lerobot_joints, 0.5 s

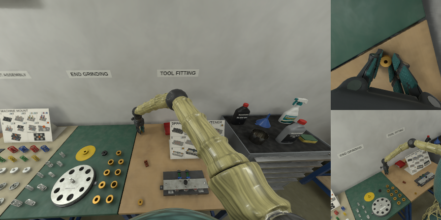R joints 96 3 37 56 -48 -53 6, 930 -19 906, 0 0 -100, 50 -87 0, 27. Torso joints 834. Base. Head -17 36. Camera 135 -26 1699, 78 -24 -58, -29 -96 0
{"j1.pos": 96.1, "j2.pos": 3.3, "j3.pos": 36.7, "j4.pos": 56.4, "j5.pos": -48.5, "j6.pos": -53.0, "j7.pos": 5.9, "grip.pos": 24, "t1.pos": 834.0, "forward.pos": 0.0, "left.pos": 0.0, "turn_left.pos": 0.0, "pan.pos": -17.1, "tilt.pos": 35.6}

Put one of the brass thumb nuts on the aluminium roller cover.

{"j1.pos": 103.9, "j2.pos": 6.2, "j3.pos": 34.3, "j4.pos": 68.8, "j5.pos": -47.7, "j6.pos": -49.7, "j7.pos": 19.7, "grip.pos": 15, "t1.pos": 832.5, "forward.pos": 0.0, "left.pos": 0.0, "turn_left.pos": 0.0, "pan.pos": -17.0, "tilt.pos": 35.6}
